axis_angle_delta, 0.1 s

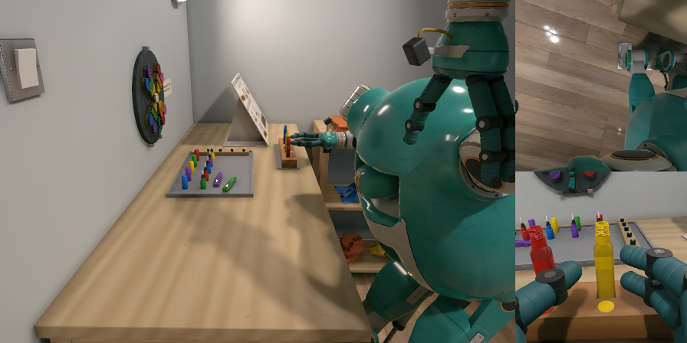R 128 -563 79, 97 -23 -3, -23 -97 -2, 29, tips 0 -24 145, 12 22 147, -12 23 146. L 242 285 309, 0 0 -100, 0 -100 0, 126, tips 0 75 145, 12 -74 147, -12 -74 147. Base. Camera 580 645 441, -23 -91 -35, -97 25 0

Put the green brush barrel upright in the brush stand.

right position: -2.0 0.8 1.9; rotation: 0.08 0.45 0.89 10.7; gripper: 3.0; thumb: 0.0 0.0 0.0; index: 0.0 0.0 0.0; middle: 0.0 -0.1 0.0
left position: 0.0 0.0 0.0
base: 0.0 0.0 0.0
